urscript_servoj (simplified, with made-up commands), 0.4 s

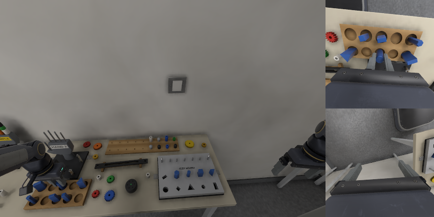R joints 20 1 -30 97 -13 67 -35, 268 -526 153, 0 0 -100, 19 98 0, 110. L joints 29 15 0 108 -23 50 -17, 366 415 49, 0 0 -100, 3 100 0, 21. Torso joints 410. Base. Camera 58 -8 658, 79 -8 -60, -9 -100 0
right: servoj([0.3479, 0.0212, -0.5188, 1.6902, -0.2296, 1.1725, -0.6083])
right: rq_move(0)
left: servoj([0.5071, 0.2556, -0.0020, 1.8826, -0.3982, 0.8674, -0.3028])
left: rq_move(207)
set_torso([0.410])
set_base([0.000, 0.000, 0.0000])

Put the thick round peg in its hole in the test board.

left: servoj([0.4630, 0.1479, 0.0239, 1.8275, -0.3679, 1.0411, -0.3054])
left: rq_move(255)
set_base([0.000, 0.000, -0.0001])
